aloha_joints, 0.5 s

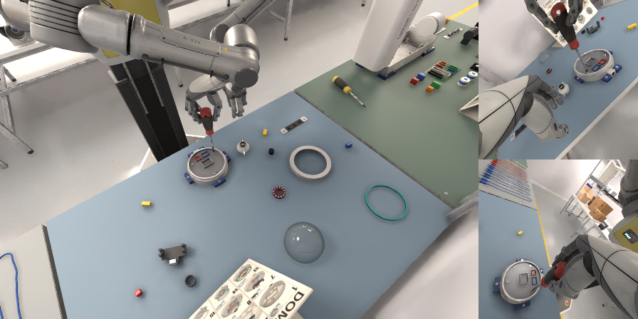R joints 106 14 -106 66 -55 103 10, 521 45 205, 0 -1 -100, -61 -79 1, 26, tips 15 28 134, 25 69 136, 7 71 135, -11 65 132. L joints 85 67 -104 142 -148 66 -79, 432 192 94, 0 0 -100, -98 20 0, 42, tips 14 -22 134, 26 -80 135, 7 -80 135, -11 -44 71. Torso joints 781. Base. Camera 1014 -154 705, -50 31 -81, 57 82 -4
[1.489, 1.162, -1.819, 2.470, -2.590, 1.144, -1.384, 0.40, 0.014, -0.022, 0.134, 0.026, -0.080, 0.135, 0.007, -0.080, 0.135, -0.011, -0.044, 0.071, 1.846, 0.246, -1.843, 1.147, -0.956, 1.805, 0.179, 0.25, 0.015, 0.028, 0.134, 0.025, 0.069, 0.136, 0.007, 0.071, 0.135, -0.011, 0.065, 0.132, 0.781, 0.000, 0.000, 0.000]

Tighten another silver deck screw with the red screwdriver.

[1.489, 1.162, -1.819, 2.470, -2.591, 1.144, -1.384, 0.40, 0.014, -0.022, 0.134, 0.026, -0.079, 0.135, 0.007, -0.079, 0.135, -0.011, -0.044, 0.071, 1.849, 0.246, -1.841, 1.145, -0.954, 1.808, 0.179, 0.11, 0.009, 0.047, 0.129, 0.024, 0.060, 0.132, 0.007, 0.066, 0.134, -0.011, 0.065, 0.132, 0.781, 0.000, 0.000, 0.000]
